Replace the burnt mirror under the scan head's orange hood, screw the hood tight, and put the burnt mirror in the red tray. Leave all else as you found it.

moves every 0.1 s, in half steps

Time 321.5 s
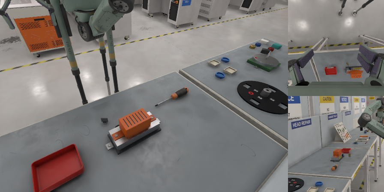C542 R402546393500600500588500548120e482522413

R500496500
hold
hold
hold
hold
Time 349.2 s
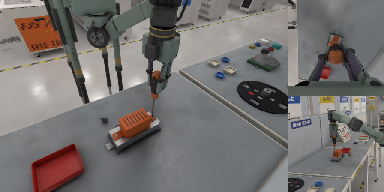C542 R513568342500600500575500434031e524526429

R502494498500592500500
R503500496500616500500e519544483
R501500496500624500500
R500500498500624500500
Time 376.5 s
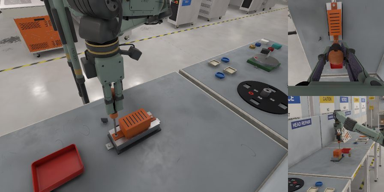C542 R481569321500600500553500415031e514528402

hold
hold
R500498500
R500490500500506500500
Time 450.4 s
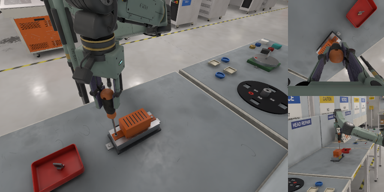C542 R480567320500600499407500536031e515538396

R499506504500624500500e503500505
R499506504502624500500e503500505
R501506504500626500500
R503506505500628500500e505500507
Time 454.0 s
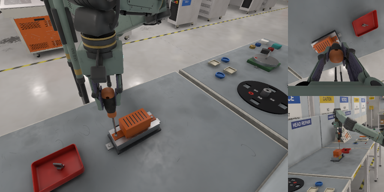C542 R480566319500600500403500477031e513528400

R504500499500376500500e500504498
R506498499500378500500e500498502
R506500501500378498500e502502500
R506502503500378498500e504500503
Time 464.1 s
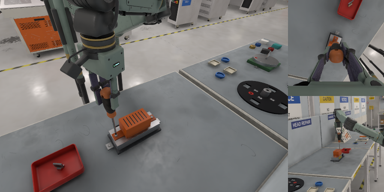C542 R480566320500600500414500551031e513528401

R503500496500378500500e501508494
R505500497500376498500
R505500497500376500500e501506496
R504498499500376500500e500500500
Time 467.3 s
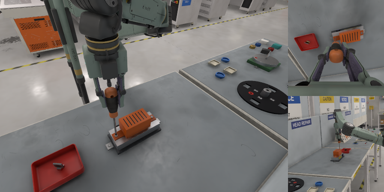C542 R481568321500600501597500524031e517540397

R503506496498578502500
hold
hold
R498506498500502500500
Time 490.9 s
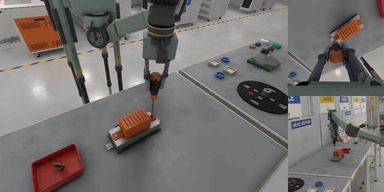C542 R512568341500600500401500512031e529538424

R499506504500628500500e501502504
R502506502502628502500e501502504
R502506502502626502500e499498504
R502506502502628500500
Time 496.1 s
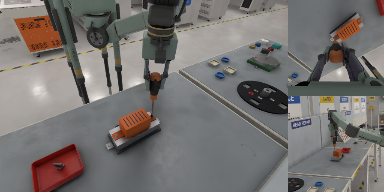C542 R512568341500600500401500516031e529538424

R500506502500626500500
R500506502500626500500e501498504
R502506502500626500500e502502502
R502506502500626500500e500494508
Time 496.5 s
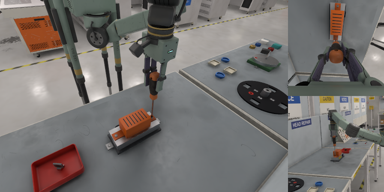C542 R512568342500600500449500586031e529538424

R502506502500624500500e501502504
R504506501500624500500e502506500
R504506501500624500500e502502502
R504506501500624500500
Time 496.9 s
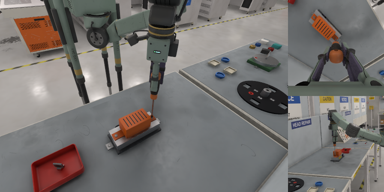C542 R512568342500600500532500595031e529538425

R504506499500626500500e502500502
R504506499500626500500
R504506499500626500500e502506500
R502506498500616500500e500500502
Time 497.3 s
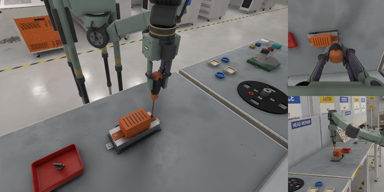C542 R513568342500600500593500536031e529539425

R502506498500576500500
R500506498500532500500
hold
hold
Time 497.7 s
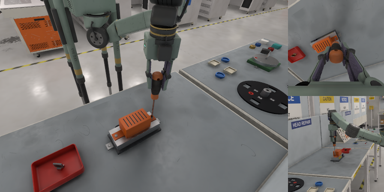C542 R513568342500600500599500514031e529539425

R500498500500502500500
R500490500500494500500
R500488500500454500500
R498492502500408500500
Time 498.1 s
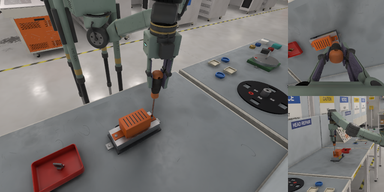C542 R513566342500600500594500534031e528537425

R496498501500384500500e486460518
R496500501500376500500
R496498501500378500500
R496498499500376500500e493486505
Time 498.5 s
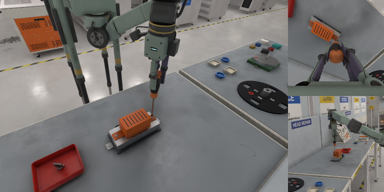C542 R512566342500600500535500594031e525529428

R498500498500378500500
R498502498500378500500e501502496
R498498498500378500500e501504496
R498500498500376500500e501504494
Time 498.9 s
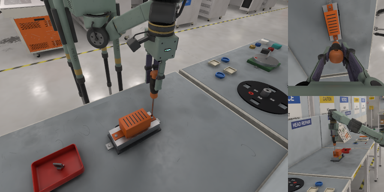C542 R512566341500600500451500587031e525529428

R499500496500374500500e499498496
R499500496500376500500e499498496
R501500496500378500500e501504494
R502500498500378500500e498498498
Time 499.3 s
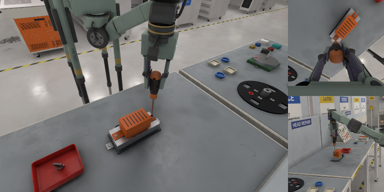C542 R512566341500600500402500518031e525529427

R502498498500378500500e500500498
R502498498500378500500e498496500
R502500498500378500500e502506498
R504500499500374500500e498496500
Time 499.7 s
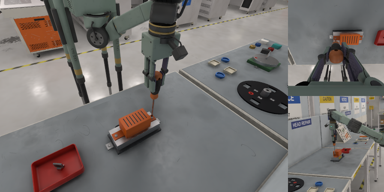C542 R512566340500600500422500437031e525529427

R504500501500374500500e500502498
R504498501502378500500e496494501
R502502500502378500500e502506498
R502504500500386500500
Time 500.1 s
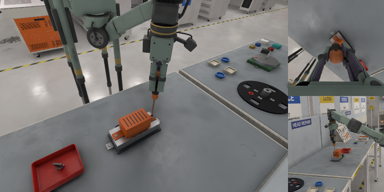C542 R513566340500600500497500400031e525529427

R502510502500426500500
R502512502500476500500
R498510500500542500500
R498506498500592500500
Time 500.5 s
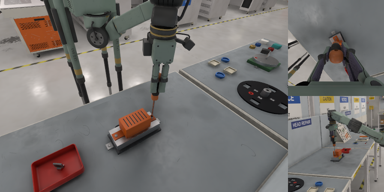C542 R513568341500600500499500400031e525529428

R496506497500620500500
R498506498500624500500
R496506499500628502500
R498506500500628502500
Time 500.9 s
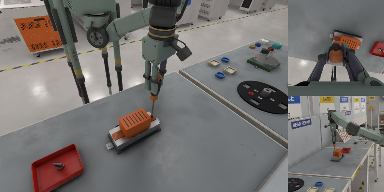C542 R512568340500600500424500435031e528535425

R498506502500626502500e509528494
R498506502500626502500e504508503
R498506502500624500500
R497506504500626500500e501500504
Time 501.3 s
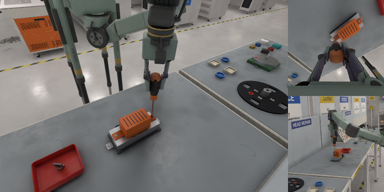C542 R512568341501600500401501517031e529538424

R500506502500626500500e503504505
R501506504500624502500e503500507
R502506502500626502500e502502502
R502506502500624500500e502504502
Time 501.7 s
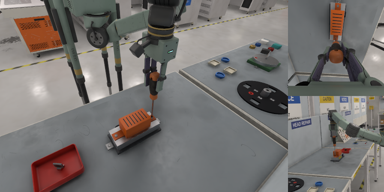C542 R512568342500600500449500586031e529538425

R502506502500626500500e502504502
R504506501500626500500e502504500
R504506501500624500500e500496502
R504506501500626500500
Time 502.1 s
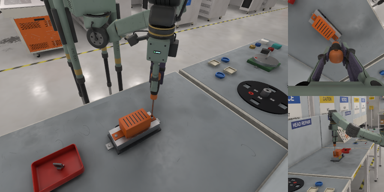C542 R512568342500600500532500595031e529538425

R504506499500626500500e502502502
R504506499500626500500e502506498
R502506498500626500500e503510496
R502506498500618500500e500504498
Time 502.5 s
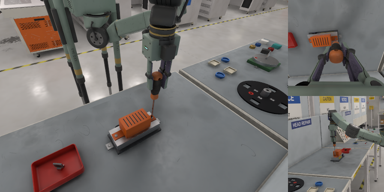C542 R513568342500600500593500537031e529539425

R503506496500576500500
R502506498500534500500
hold
hold
R500498500
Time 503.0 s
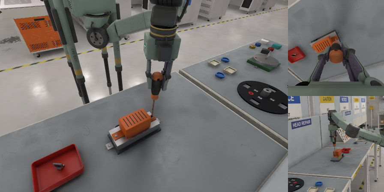C542 R513568342500600500599500514031e529539425

R500490500500494500500
R498488500500454500500e491472506
R496492501500408500500
R498498502500382500500
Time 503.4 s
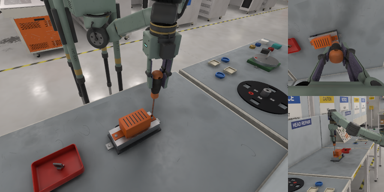C542 R513566342500600500590500544031e528535426

R498500502500378500500
R498500500500378500500
R496498499500376500500e493484505
R496498499500376500500e498498498
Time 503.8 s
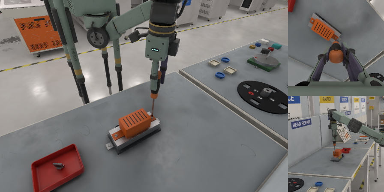C542 R512566342500600500525500597031e525529428

R496500497500376500500e501502496
R496500497500380500500e498498498
R498500498500376500500e498498498
R500500498500376500500e501504494
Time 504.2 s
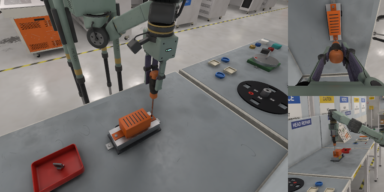C542 R512567341500600500443500582031e525529428

R501500496500374500500e499498496
R501500496500376500500e499500496
R501498496500376500500e496496497
R502500498500380500500e503506496
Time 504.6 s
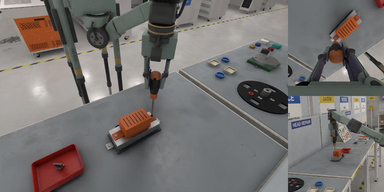C542 R512567341500600500400500509031e525529427

R502500498500376500500e498496500
R502500498500378500500e500502498
R504498499500376500500e496494499
R504500499500374500500e500502498
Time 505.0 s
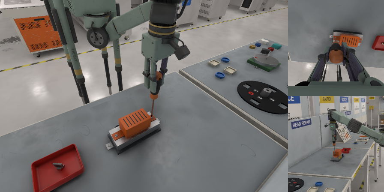C542 R512566340500600500430500429031e525529427

R504500501500376500500e500500500
R502500502500378500500e504504499
R504504503502384500500
R502510502502426500500
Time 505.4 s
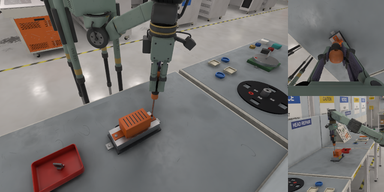C542 R513567340500600500506500400031e525529427

R502514500500476500500
R498510498498538500500
R498506498500582500500
R496506497500608500500
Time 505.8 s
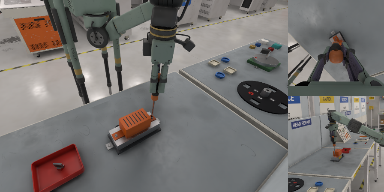C542 R513568341500600500493500400031e526530427

R498506500500616500500
R498506500500612502500
R498506500500612502500
R496506499500616500500
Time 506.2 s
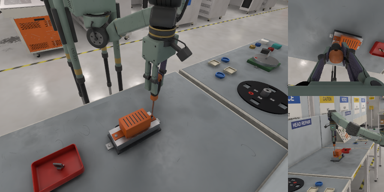C542 R512568340500600500424500435031e528536424

R498506502500614500500e507520495
R498506502500614502500e501502504
R500506502500612502500
R498506502500616500500e502504502
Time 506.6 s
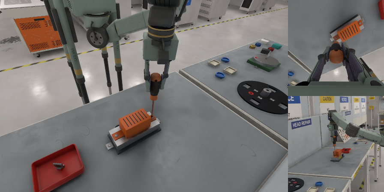C542 R512568341500600500400500508031e529538424

R500506502500614500500e502502502
R500506502500616500500e503504505
R502506502500606502500e501498506
R502506500500570500500
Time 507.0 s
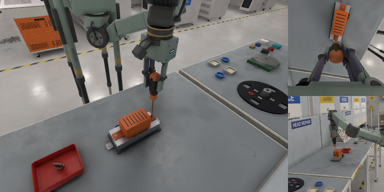C542 R512568341500600500434500575031e529538425

R500506500500530500500
hold
hold
R502506500500550500500
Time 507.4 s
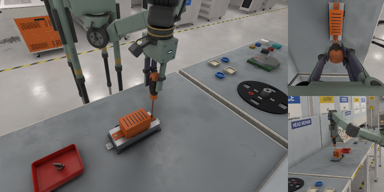C542 R512568342500600500443500582031e529538425

R502506500500598500500e502504502
R504506501500622500500e502504502
R502506500500616500500e499492506
R502506500500580500500e499490506
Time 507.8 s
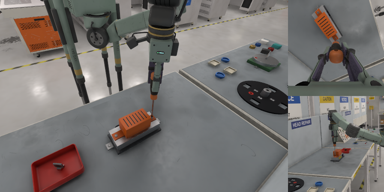C542 R512568342500600500510500599031e529538425

R500506500500536500500
hold
hold
R500490500500506500500
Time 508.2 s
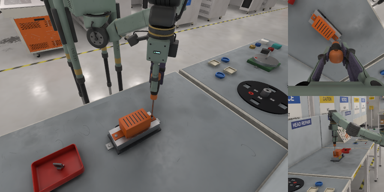C542 R512568342500600500523500597031e529537426

R500476500500500500500
R502464502500480502500
R502458509498456502500
R507472516497426506500
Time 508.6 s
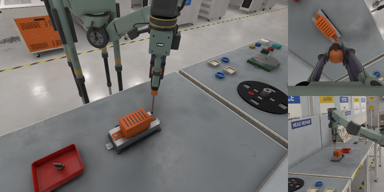C542 R512563343499600499509501600031e527533426

R514478521496406509500
R517480528498394512500
R516484532500392512500e497482548
R518490534502390513500e501492547
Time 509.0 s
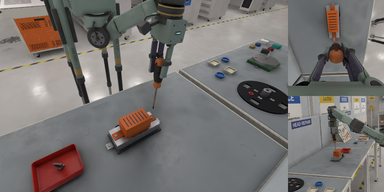C542 R516559348494600495442501581031e526528436

R520492534503390515500e503498549
R519496536505392515500e507508546
R519500536507390518500e503502549
R521504537507388518500e505510550
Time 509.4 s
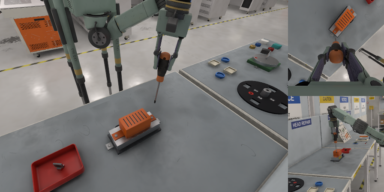C542 R520558355488599490402490516031e527529446

R521506537509394518500e501508549
R519510536510394520500e505518546
R519512536512392523500e501510549
R519516536512392523500e501512549
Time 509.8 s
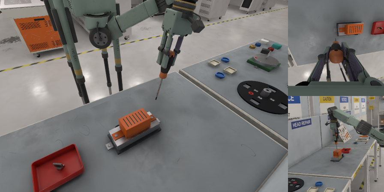C542 R524560363483598486420478444031e528531456

R521522537514392523500e498514551
R520528534515394525500e501522547
R518534532517396528500e499522547
R516542532519394528500e497518548
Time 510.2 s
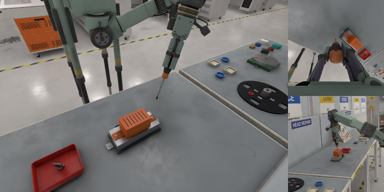C542 R528565370478596481484478404031e528535466

R515550527519398528500e500528545
R510554520518412524500e499524536
R508554512515432519500
R503544505510458512500
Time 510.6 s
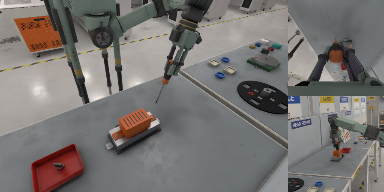C542 R530576374475594478546492412031e527539473

R501534504505480507500
R507528505502492502500
R518528512
R534530523
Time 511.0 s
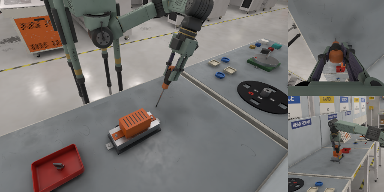C542 R532582375474594477555495416031e527541476

R550540534
R556552535
R552560535
R545562531
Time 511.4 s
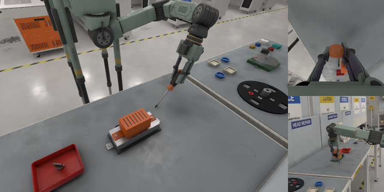C542 R542591382473594477555495417031e527547480

R543564529
R536568523
R531572520500500498500
R522568514
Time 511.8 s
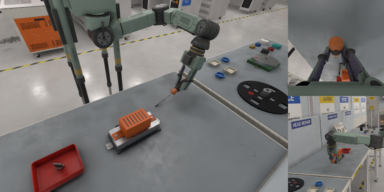C542 R549605387473594477555495417031e528554483

R517560509
R509546506
R506532503500500498519
R502514500
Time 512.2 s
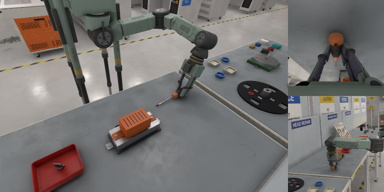C542 R552615389473593477555495417033e528559484

R500504500
hold
hold
hold
hold
